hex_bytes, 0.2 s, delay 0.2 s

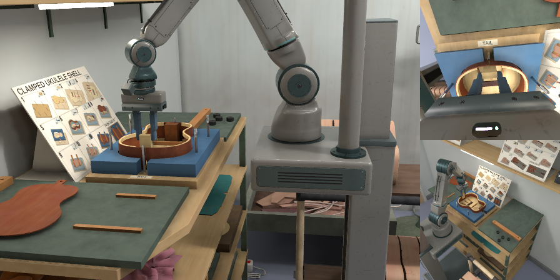R -185 347 1240, 0 100 0, -98 0 21, 31. Base. Camera 1346, -1 28 96, 100 4 0

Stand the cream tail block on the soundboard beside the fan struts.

8027F988C800800800FEF800800800
